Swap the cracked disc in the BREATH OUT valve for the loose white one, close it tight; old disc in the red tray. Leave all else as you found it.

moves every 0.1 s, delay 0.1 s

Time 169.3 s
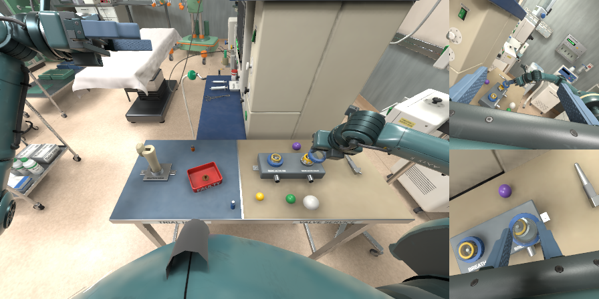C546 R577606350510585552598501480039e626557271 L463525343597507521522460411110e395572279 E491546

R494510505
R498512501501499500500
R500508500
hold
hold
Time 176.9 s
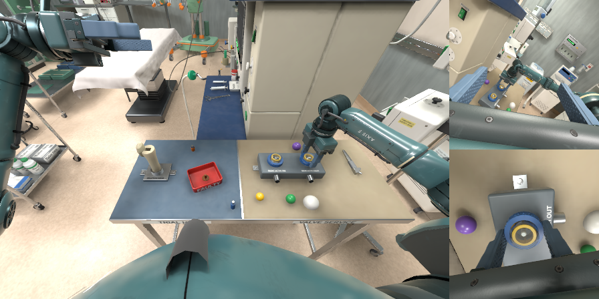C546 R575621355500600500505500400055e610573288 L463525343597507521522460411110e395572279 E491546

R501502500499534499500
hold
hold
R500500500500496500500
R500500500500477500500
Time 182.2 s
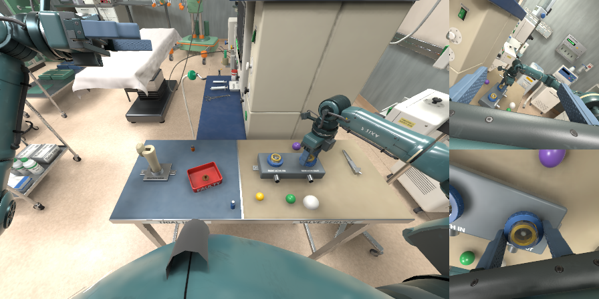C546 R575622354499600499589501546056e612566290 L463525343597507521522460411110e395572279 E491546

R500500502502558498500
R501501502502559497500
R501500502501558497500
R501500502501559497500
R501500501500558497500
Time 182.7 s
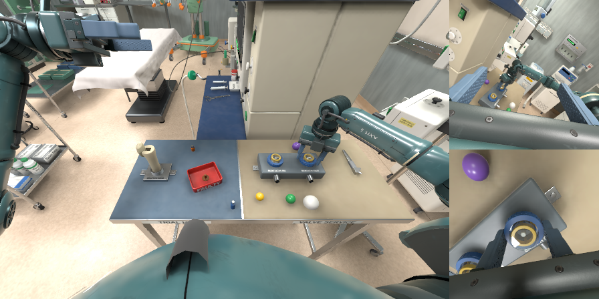C546 R575622354498600500584501447056e612569289 L463525343597507521522460411110e395572279 E491546

R501500501500558497500
R501500501500558497500
R501500501499559497500e494510500
R501500500499558498500
R501501500499555498511
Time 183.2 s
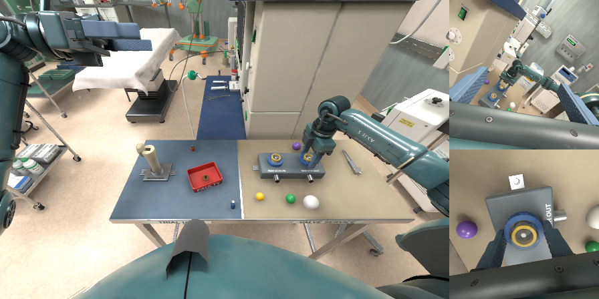C546 R575622355499600501496501400056e610573288 L463525343597507521522460411110e395572279 E491546

R501500500499535499500
hold
hold
R500500500500496500500
R500500500500477500500
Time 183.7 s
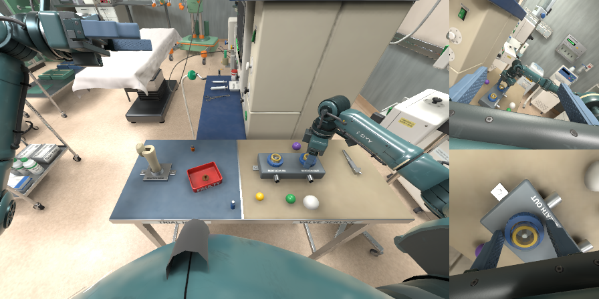C546 R575622355500600500457500410067e609575288 L463525343597507521522460411110e395572279 E491546

R500500500500456500500
R500500500499444501500
R500500500499442501500
R500500500499442501500
R500500500500442501500
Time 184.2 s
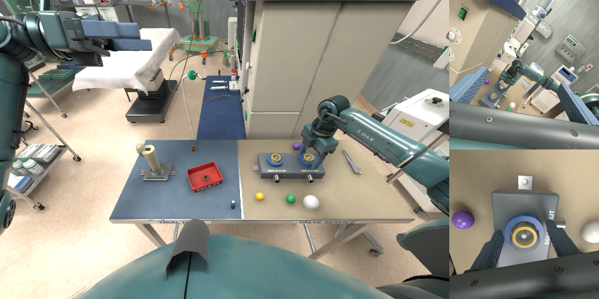C546 R575622355500600500537500407067e610572289 L463525343597507521522460411110e395572279 E491546

R501500500500442501500
R501500500499442501500
R500499500499443501500
R500500500499441501500
R500500500499442502500
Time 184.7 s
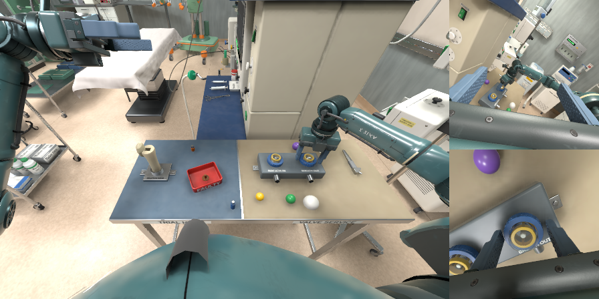C546 R575622354500600500599500485067e612569289 L463525343597507521522460411110e395572279 E491546

R500500500499442502500
R500500500500442501500
R500500501500442501500
R500500500499442501500
R500500500499442501500
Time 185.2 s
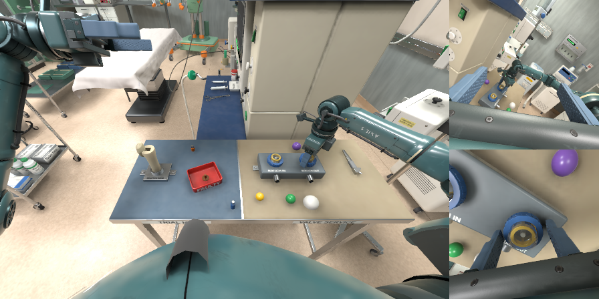C546 R575622355500600500562500578067e613566290 L463525343597507521522460411110e395572279 E491546

R500500500499442501500
R500500500499442501500
R500499500499443501500
R500499501499442501500
R500500500499441501500
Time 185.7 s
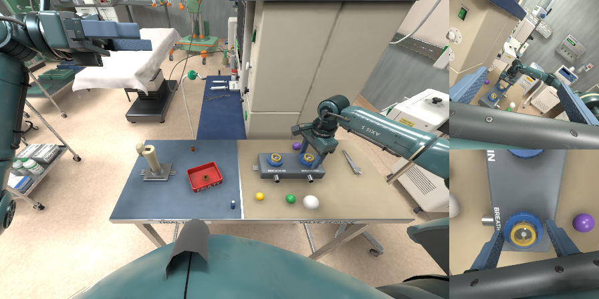C546 R575622355500600500464500593067e613564290 L463525343597507521522460411110e395572279 E491546

R500500500500442501500
R500500500500443501500
R500500500499446501500
R500500500499464501500
hold
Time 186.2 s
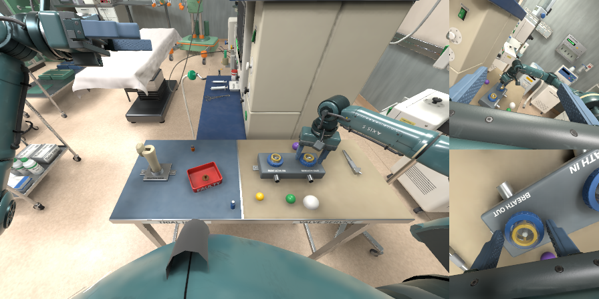C546 R575622355500600500402500521067e613562290 L463525343597507521522460411110e395572279 E491546

R500500500500498500500
R500500500500500500482
hold
hold
hold
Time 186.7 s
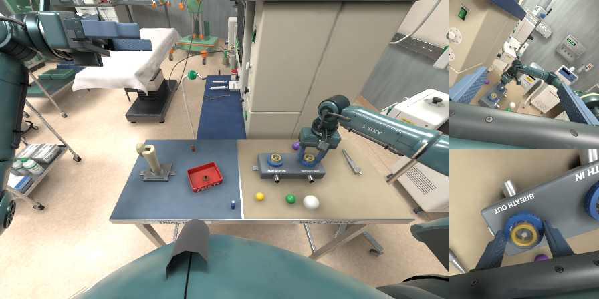C546 R575622355500600500401499515057e614562290 L463525343597507521522460411110e395572279 E491546

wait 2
R501500500500523499490
R501500500500546499500
R501500500501556498500
R501500500501556498500
R501500500500557498500
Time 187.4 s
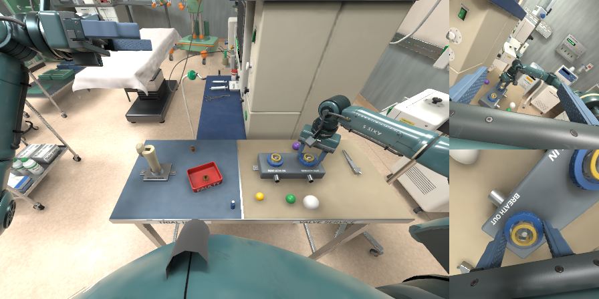C546 R575622355499600500422499562056e613563290 L463525343597507521522460411110e395572279 E491546

R500500500500557498500
R500500500500556498500
R500500500500556498500
R500500501500556499500
R500500501500556499500
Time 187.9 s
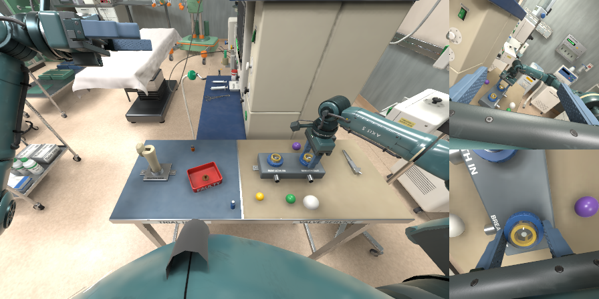C546 R575622354500600500512500599056e613565290 L463525343597507521522460411110e395572279 E491546

R500500501500557499500
R500500501501557498500
R500501501501557498500
R500501502501557498500
R500501502501557497500
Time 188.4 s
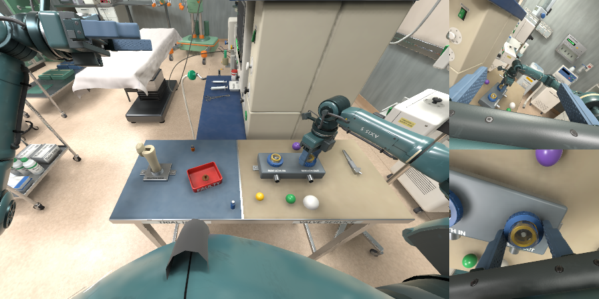C546 R575622354499600499591501542056e612567289 L463525343597507521522460411110e395572279 E491546

R501501502501557497500
R501501501501557496500
R501501501501557496500
R501501501500557496500
R501501501499556496500
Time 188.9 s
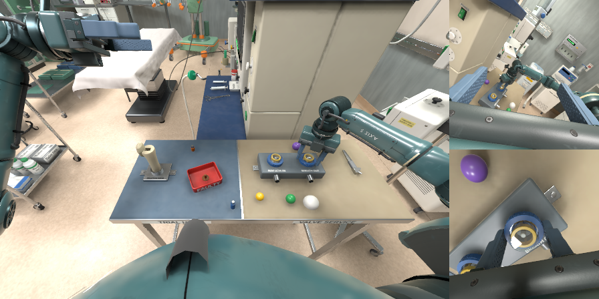C546 R575622354498600500583502445056e612570288 L463525343597507521522460411110e395572279 E491546

R501501501499557497500
R501501501499556497500
R501501500499549497500
R501500500499542498500
R500500500499539499500
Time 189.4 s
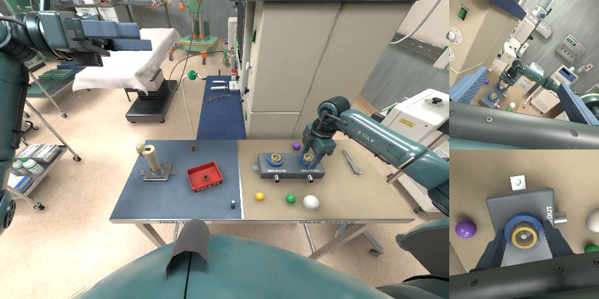C546 R575622355500600501503501400056e610573288 L463525343597507521522460411110e395572279 E491546

R500500500499537500500
R500500500500527500490
R500501500499513500490
R500501500499505500490
hold
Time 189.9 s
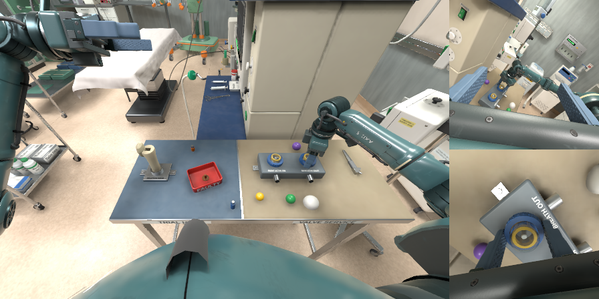C546 R575622355500600501458500409056e609574288 L463525343597507521522460411110e395572279 E491546

hold
hold
R500501500500502500519
hold
R500500500
hold
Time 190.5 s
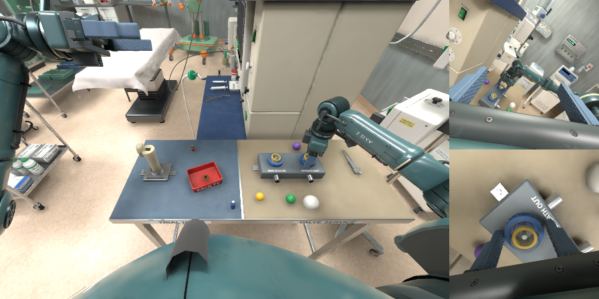C546 R575623355500600501457500410071e609574288 L463525343597507521522460411110e395572279 E491546

R500492500
R500478500
R499466499501498500500
R498459495503494499500
R498464490506489498506
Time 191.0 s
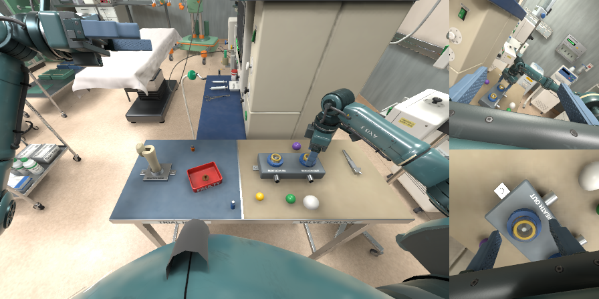C546 R575615354500600501457501410075e610572289 L463525343597507521522460411110e395572279 E491546

R499473487508486498500
R498482485508485498509
R497485485508485497500
R497486486509485496503
R497486485509484496500
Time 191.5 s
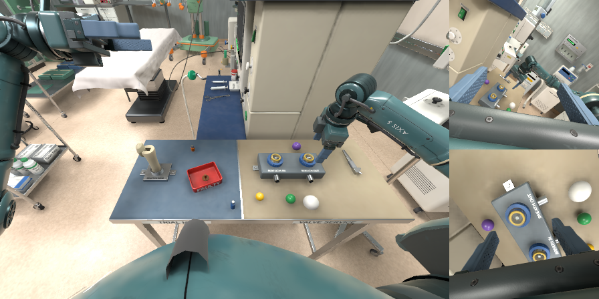C546 R574601347503599515480515403084e618565283 L463525343597507521522460411110e395572279 E491546

R498486486508485495503
R498486486507486495500
R498490490505489496500
R499495495
R500499499501499500500
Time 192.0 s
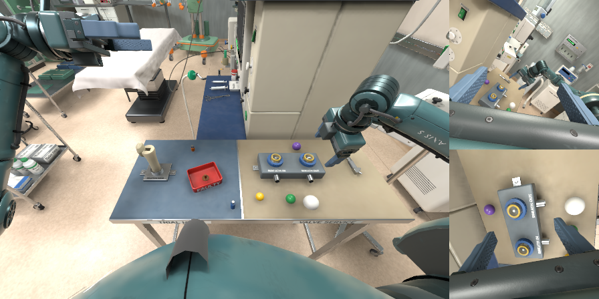C546 R573594340506595530507529405090e624559275 L463525343597507521522460411110e395572279 E491546

hold
R500500500500500500500
hold
hold
hold
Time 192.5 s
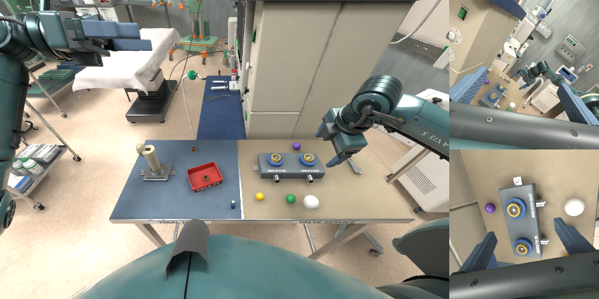C546 R573594340505595530508530405090e624558275 L463525343597507521522460411110e395572279 E491546

hold
hold
hold
hold
hold
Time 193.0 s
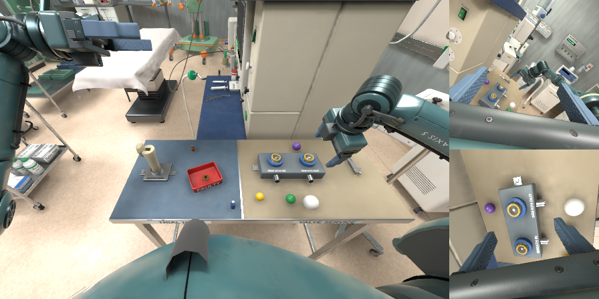C546 R573594340505595530508530405090e624558275 L463525343597507521522460411110e395572279 E491546

done
